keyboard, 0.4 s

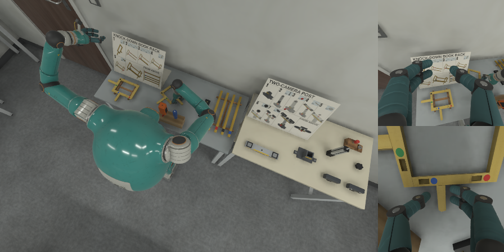R -65 1278 655, 0 100 4, 76 -3 65, 37, tips 0 -29 145, 12 25 147, -12 25 146. L -479 803 799, 47 57 67, 82 0 -57, 33, tips 0 26 145, 12 -24 147, -12 -24 147. Base. Camera 1295, 1 94 33, 100 -1 0

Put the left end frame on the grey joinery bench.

R> r18 thumb 0 2 1
